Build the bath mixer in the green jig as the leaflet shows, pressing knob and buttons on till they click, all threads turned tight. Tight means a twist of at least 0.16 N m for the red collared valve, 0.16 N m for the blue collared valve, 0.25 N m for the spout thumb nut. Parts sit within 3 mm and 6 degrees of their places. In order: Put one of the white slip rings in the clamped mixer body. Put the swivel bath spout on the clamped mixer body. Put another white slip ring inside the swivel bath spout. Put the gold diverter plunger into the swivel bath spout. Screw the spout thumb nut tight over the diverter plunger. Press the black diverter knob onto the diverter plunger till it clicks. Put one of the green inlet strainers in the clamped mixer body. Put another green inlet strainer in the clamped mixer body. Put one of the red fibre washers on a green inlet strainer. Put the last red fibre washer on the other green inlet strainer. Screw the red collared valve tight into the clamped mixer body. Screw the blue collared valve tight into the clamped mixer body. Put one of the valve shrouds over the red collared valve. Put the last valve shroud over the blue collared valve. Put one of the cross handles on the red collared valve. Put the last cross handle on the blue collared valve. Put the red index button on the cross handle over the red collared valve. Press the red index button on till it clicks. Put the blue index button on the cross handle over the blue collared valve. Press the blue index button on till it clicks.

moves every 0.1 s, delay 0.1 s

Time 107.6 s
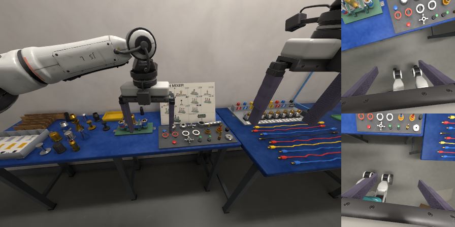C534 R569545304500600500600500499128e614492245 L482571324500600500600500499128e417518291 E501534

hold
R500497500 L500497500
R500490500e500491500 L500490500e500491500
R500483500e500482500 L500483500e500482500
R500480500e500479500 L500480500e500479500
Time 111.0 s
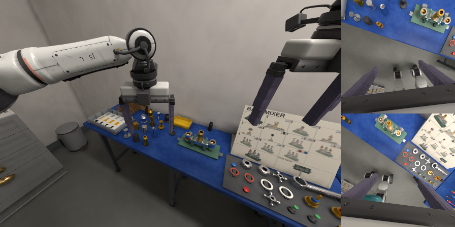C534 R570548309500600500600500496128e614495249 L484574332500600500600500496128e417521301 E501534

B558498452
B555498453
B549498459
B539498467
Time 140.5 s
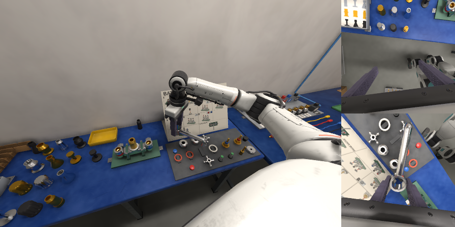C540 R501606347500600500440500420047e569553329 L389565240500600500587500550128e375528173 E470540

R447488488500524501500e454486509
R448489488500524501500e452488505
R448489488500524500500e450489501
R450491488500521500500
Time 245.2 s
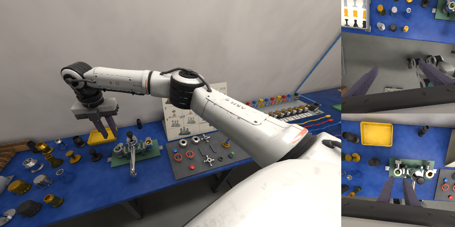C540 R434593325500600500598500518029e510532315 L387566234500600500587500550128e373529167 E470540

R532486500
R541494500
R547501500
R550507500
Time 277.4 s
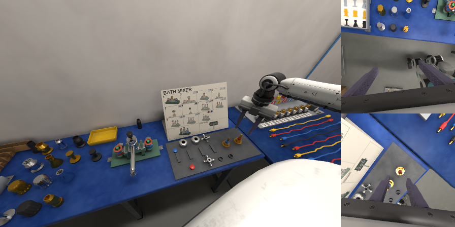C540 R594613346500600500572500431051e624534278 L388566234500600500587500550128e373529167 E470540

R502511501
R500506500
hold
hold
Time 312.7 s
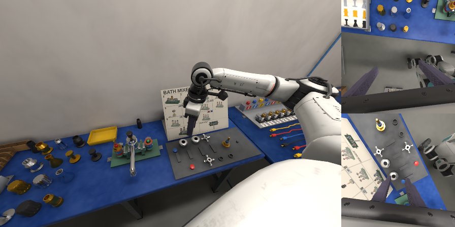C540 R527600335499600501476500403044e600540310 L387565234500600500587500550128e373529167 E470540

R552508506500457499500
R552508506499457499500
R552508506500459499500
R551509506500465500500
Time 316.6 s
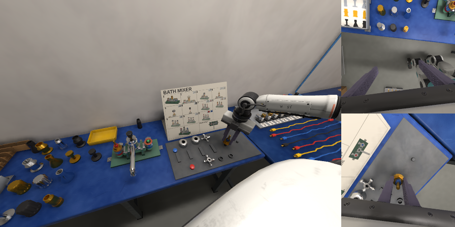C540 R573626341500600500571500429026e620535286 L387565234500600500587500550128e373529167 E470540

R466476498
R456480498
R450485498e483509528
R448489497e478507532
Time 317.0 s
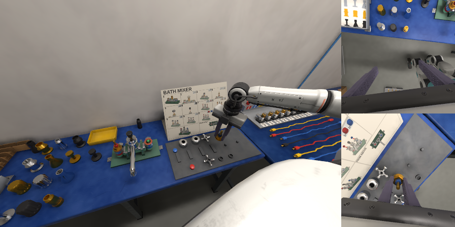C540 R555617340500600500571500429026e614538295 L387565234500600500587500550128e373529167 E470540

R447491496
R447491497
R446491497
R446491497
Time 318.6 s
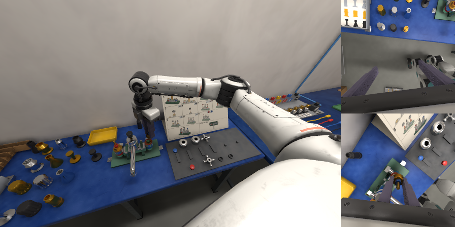C540 R470608335501600500571499429026e544545327 L387566234500600500587500550128e373529167 E470540

R494514500
R499511500
R500505500500499501500
hold
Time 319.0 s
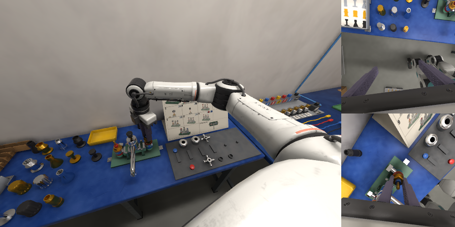C540 R468613335500600500571500430026e543547326 L388566234500600500587500550128e373529167 E470540

R500500500500500500500
hold
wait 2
R500501499
R500503499
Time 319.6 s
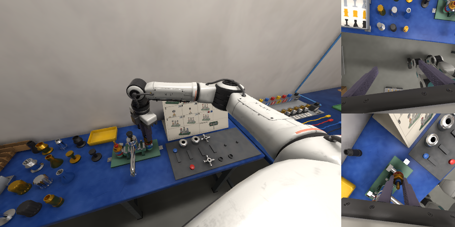C540 R468613335500600500571500430026e543547326 L388566234500600500587500550128e373529167 E470540

R500504500
R500505500
R500505500
R500505500
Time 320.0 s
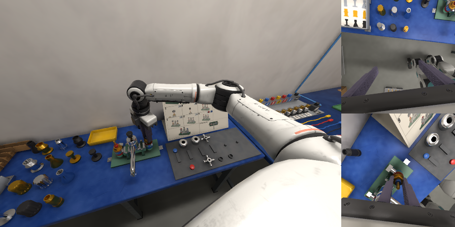C540 R468615335500600500571500430026e543548326 L387566234500600500587500550128e373529167 E470540

R500504500
R500505500
R500505500
hold
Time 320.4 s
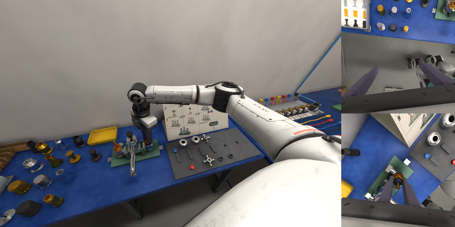C540 R468617335500600500571500430026e543549326 L387566234500600500587500550128e373529167 E470540

hold
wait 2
R500501500500524500500
R500501500500548500500
R500501500500556500500
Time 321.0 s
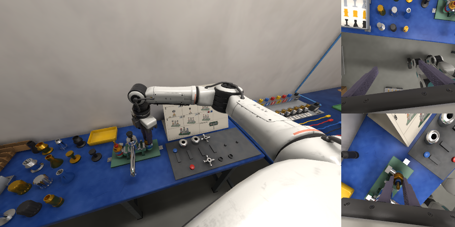C540 R468618335500600500551500414026e543550326 L387566234500600500587500550128e373529167 E470540

R500501500500556500500
R500501500500557500500
R500501500500557500500
R500501500500557500500
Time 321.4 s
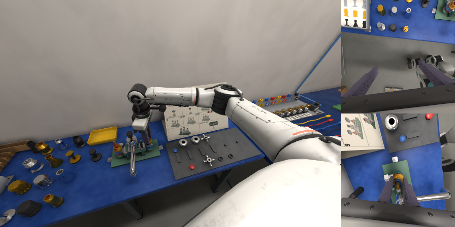C540 R468618335500600500468500405026e543552326 L387566234500600500587500550128e373529167 E470540

R500501500500557500500
R500501500500556500500
R500501500500556500500
R500501500500557500500
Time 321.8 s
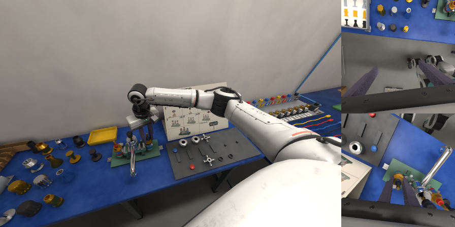C540 R468618335500600500407500462026e543554325 L387566234500600500587500550128e373529167 E470540

R500501500500557500500
R500501500500557500500
R500501500500557500500
R500501500500557500500
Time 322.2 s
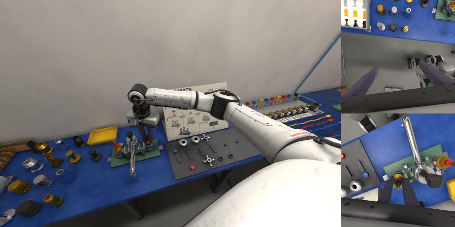C540 R468618335500600500411500546026e542557324 L387566234500600500587500550128e373529167 E470540

R500501500500552500500
R500501500500532500500
R500501500500512500500
hold
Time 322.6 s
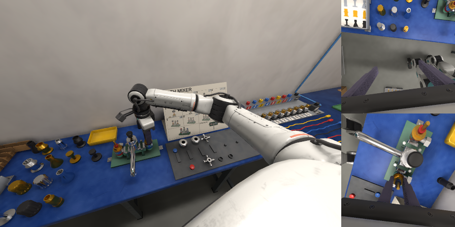C540 R468618335500600500454500589026e542559324 L387566234500600500587500550128e373529167 E470540

hold
R500501500500499500512
hold
hold
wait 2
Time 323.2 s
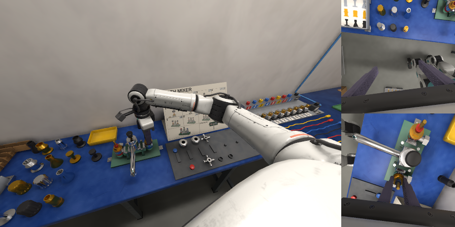C540 R468618335500600500454500589032e542559324 L387566234500600500587500550128e373529167 E470540

hold
R500500500500496500500
R500500500500476500500
R500499500500454500500
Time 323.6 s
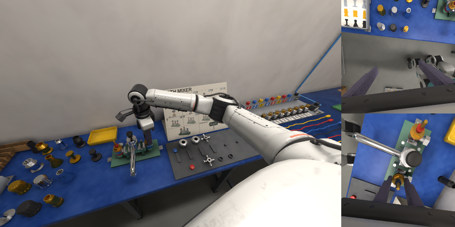C540 R468618335500600500448500585038e542558324 L387566234500600500587500550128e373529167 E470540

R500499501500445500500
R500500501500443500500
R500500500500443500500
R500500500500443500500
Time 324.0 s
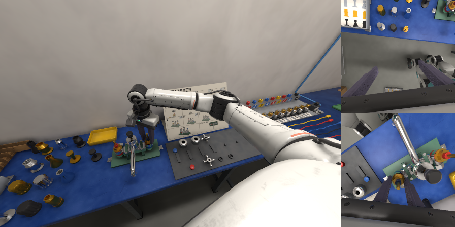C540 R468618335500600500402500519038e542555325 L387566234500600500587500550128e373529167 E470540

R500500500500443500500
R500500500500443501500
R499500500500443501500
R500500500500443500500
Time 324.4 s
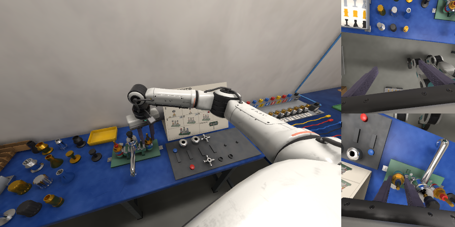C540 R468618335500600500422500437038e543553325 L387566234500600500587500550128e373529167 E470540

R500500500500443500500
R500500500500443500500
R500500500500443500500
R500500500500443500500
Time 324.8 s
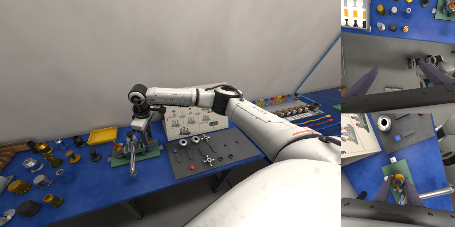C540 R468618335500600500498500400038e543551326 L388566234500600500587500550128e373529167 E470540

R500500500500443500500
R500500499500442500500
R500500500500442500500
R500500500500443499500
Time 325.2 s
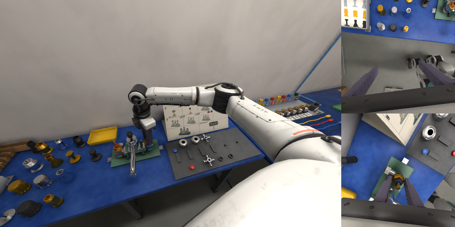C540 R468618335500600500576500435038e543549326 L387566234500600500587500550128e373529167 E470540

R500500500500443499500
R500500500500443500500
R500500500500443500500
R500500500500443500500
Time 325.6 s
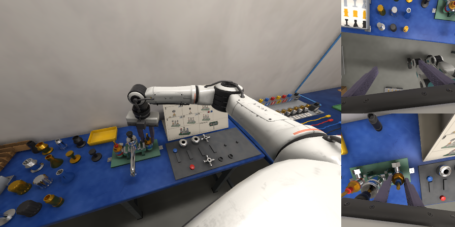C540 R468618335500600500599500516038e543547326 L388566234500600500587500550128e373529167 E470540

R500500500500443500500
R500500500500447500500
R500500500500467500500
hold
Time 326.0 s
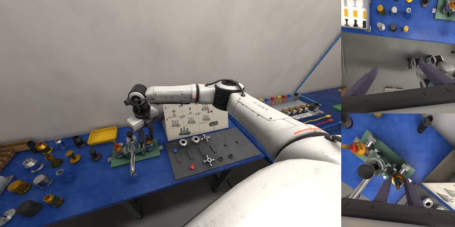C540 R468618335500600500558500582038e543546326 L388566234500600500587500550128e373529167 E470540

hold
R500500500500500500500
hold
hold
R500500500500500500481
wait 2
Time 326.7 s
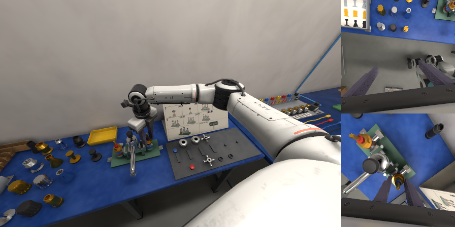C540 R468618335500600500554500584038e543546326 L387566234500600500587500550128e373529167 E470540

hold
hold
hold
R500500500500504500500
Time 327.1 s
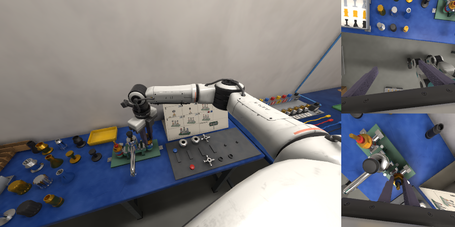C540 R468618335500600500554500584026e543546326 L387566234500600500587500550128e373529167 E470540

R500500500500524500500
R500500500500546500504
R500500500500555500500
R500500500500557500500
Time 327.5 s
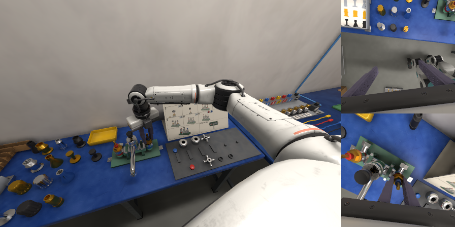C540 R468618335500600500591500541026e543547326 L387566234500600500587500550128e373529167 E470540

R500500500500557500500
R500500500500557500500
R500500500500558500500
R500500500500558500500
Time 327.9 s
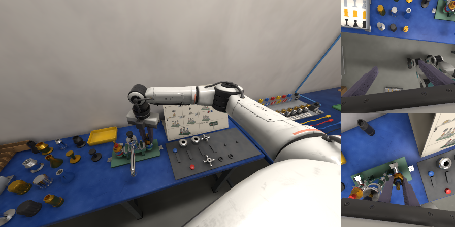C540 R468618335500600500590500456026e543549326 L387566234500600500587500550128e373529167 E470540

R500500500500557500500
R500500500500557500500
R500500500500557500500
R500500500500557500500
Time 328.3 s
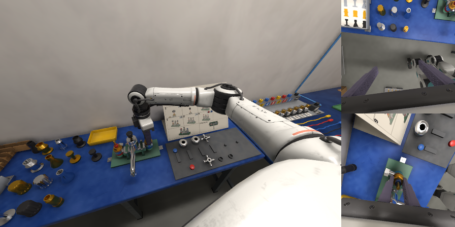C540 R468618335500600500525500403026e543551326 L387566234500600500587500550128e373529167 E470540

R500500500500557500500e500500500
R500500500500557500500
R500500500500557500500
R500500500500558500500
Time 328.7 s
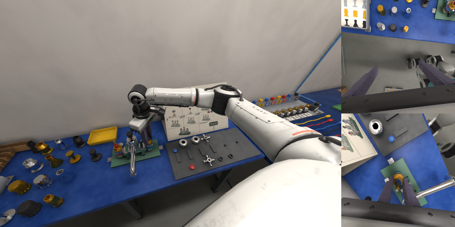C540 R468619335500600500442500419026e543552326 L387566234500600500587500550128e373529167 E470540

R500500500500558500500
R500500500500557500500
R500500500500557500500
R500500500500557500500
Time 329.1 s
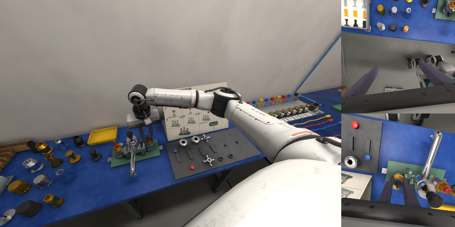C540 R468619335500600500400500493026e543554325 L388566234500600500587500550128e373529167 E470540

R500500500500557500500
R500500500500557500500
R500500500500557500500
R500500500500553500500
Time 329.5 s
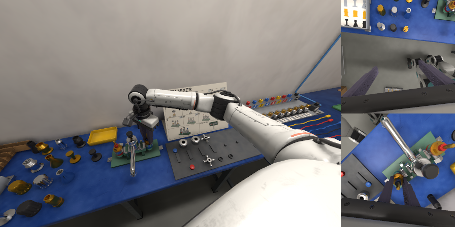C540 R468619335500600500430500571026e543557324 L388566234500600500587500550128e373529167 E470540

R500500500500533500500
R500500500500512500500
hold
hold
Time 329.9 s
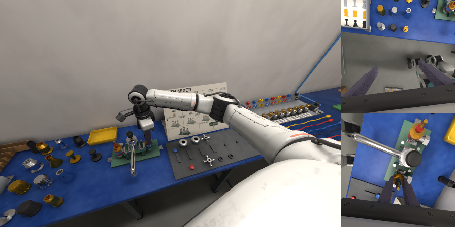C540 R468619335500600500454500589026e543558324 L387566234500600500587500550128e373529167 E470540

R500500500500500500512
hold
hold
hold
R500500500500496500500
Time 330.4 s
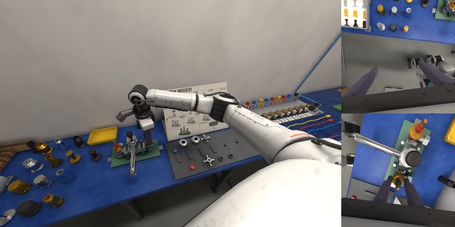C540 R468619335500600500454500589038e543558324 L387566234500600500587500550128e373529167 E470540

R500500500500475500500
R500500500500454500500
R500500500500445500500
R500500500500443500500
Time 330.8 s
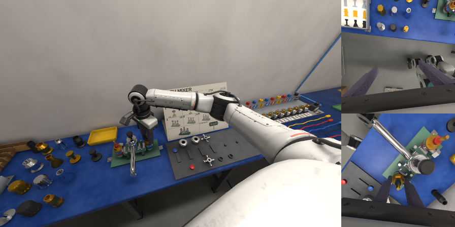C540 R468619335500600500413500549038e543556325 L387566234500600500587500550128e373529167 E470540

R500500501500443500500
R500500500500443500500
R500500500500443500500
R500499500500443500500
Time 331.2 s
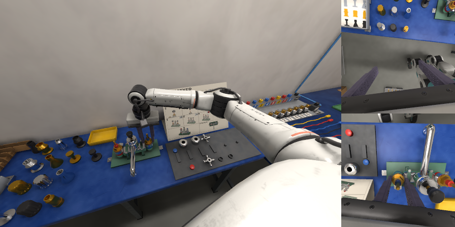C540 R468619335500600500406500465038e542553325 L387566234500600500587500550128e373529167 E470540

R500500500500443500500
R500500500500443500500
R500500500500443500500
R500500500500443500500
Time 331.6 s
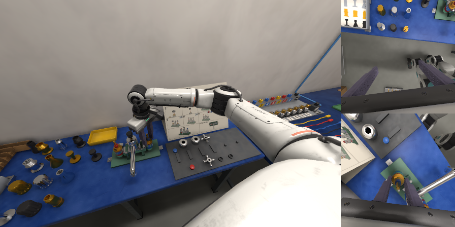C540 R468619335500600500466500406038e542551326 L387566234500600500587500550128e373529167 E470540

R500500500500443500500
R500500500499443500500
R500500500499443500500
R500500500500442500500
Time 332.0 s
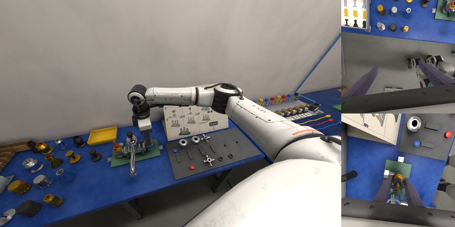C540 R468619335500600500550500414038e543549326 L387566234500600500587500550128e373529167 E470540

R500500500500442500500
R500500499500443500500
R500500500500443500500
R500500500500443500500
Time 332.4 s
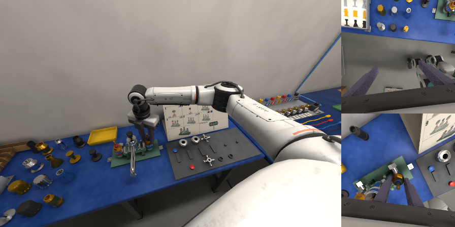C540 R468619335500600500599500484038e543548326 L387566234500600500587500550128e373529167 E470540

R500500500500443500500
R500500500500443500500
R500499500500443500500
R500500500500447500500
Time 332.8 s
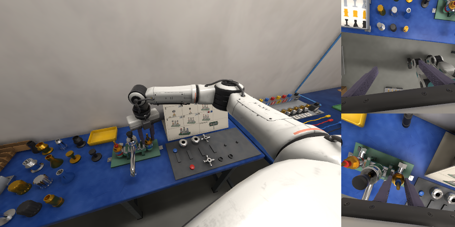C540 R468619335500600500576500565038e543547326 L387566234500600500587500550128e373529167 E470540

R500500500500467500500
hold
hold
R500500500500500499500
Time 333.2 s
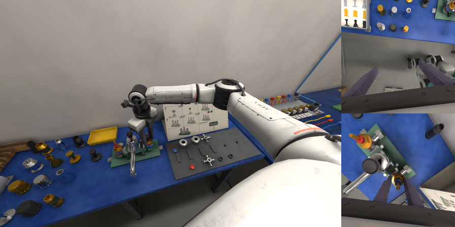C540 R468619335500600500554500584038e543546326 L387566234500600500587500550128e373529167 E470540

hold
R500500500500500500500
R500500500500500501481
hold
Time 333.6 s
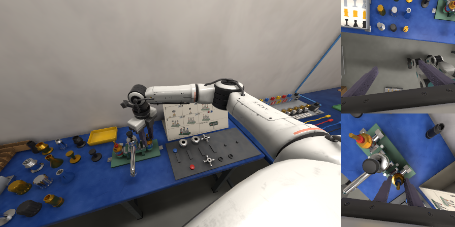C540 R468619335500600500554500584038e543546326 L388566234500600500587500550128e373529167 E470540

hold
R500500500
hold
hold
R500500500500504499500
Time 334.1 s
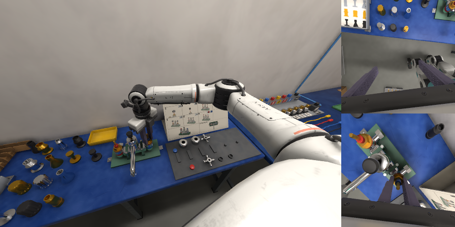C540 R468619335500600500554500584026e543546326 L387566234500600500587500550128e373529167 E470540

R500500500500524499504
R500500500500546500500
R500500500500556500500
R500500500500557500500
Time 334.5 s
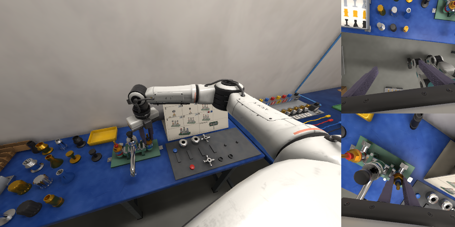C540 R468619335500600500591500541026e543547326 L387566234500600500587500550128e373529167 E470540

R500500500500557500500
R500500500500557500500
R500500500500557500500
R500500500500557500500
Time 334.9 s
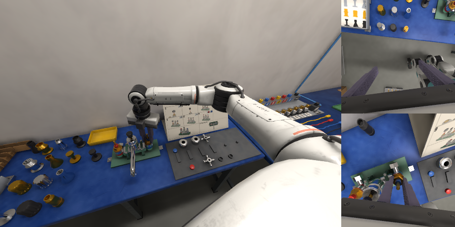C540 R468619335500600500590500457026e543549326 L387566234500600500587500550128e373529167 E470540

R500500500500557500500
R500500500500558500500
R500500500500558500500
R500500500500557500500
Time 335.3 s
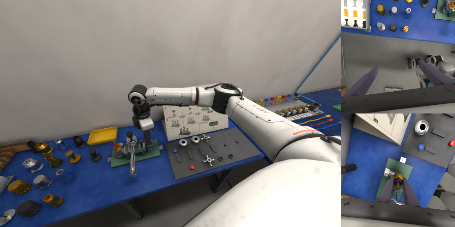C540 R468619335500600500524500403026e543550326 L387566234500600500587500550128e373529167 E470540

R500500500500557500500
R500500500500557500500
R500500500500557500500
R500500500500557500500
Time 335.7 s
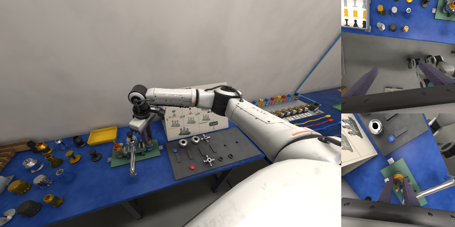C540 R468619335500600500442500419026e543553325 L387566234500600500587500550128e373529167 E470540

R500500500500558500500
R500500500500558500500
R500500500500557500500
R500500500500557500500
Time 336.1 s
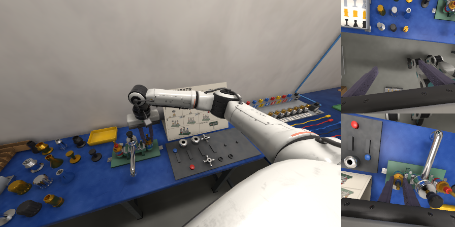C540 R468619335500600500400500493026e543555325 L387566234500600500587500550128e373529167 E470540

R500500500500557500500
R500500500500557500500
R500500500500557500500
R500500500500553500500
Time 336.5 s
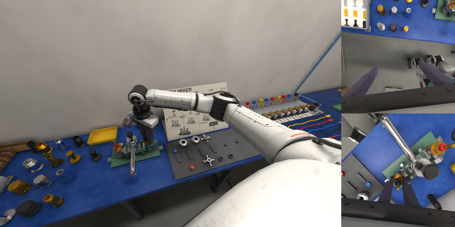C540 R468619335500600500430500571026e542558324 L387566234500600500587500550128e373529167 E470540

R500500500500533500500
R500500500500512500500
hold
hold
